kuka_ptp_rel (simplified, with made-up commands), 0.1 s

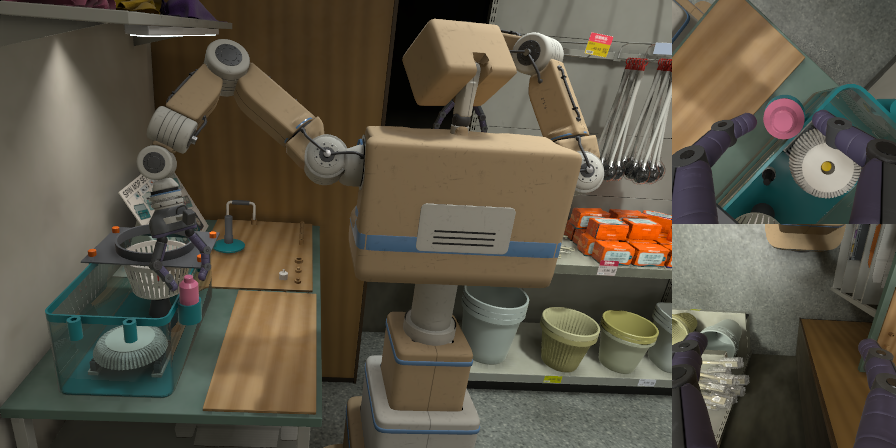R joints 154 -12 -143 65 -69 83 58, 390 -118 473, 0 0 -100, 0 100 0, 126, tips 0 -74 146, 0 74 147. L joints 153 45 66 116 30 38 35, -123 551 234, -25 -27 -93, -70 72 -2, 47, tips 0 33 145, 0 -31 146. Torso joints 524. Base. Camera -992 333 711, 93 -8 -37, -5 -100 7

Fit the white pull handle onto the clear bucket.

R: PTP_REL {A1 -0.03, A2 -0.06, A3 -0.07, A4 -0.07, A5 0.05, A6 0.06, A7 0.01}
L: PTP_REL {A1 -1.94, A2 -3.13, A3 1.16, A4 1.96, A5 0.33, A6 -0.16, A7 -1.41}
L: GRIP(47.3)
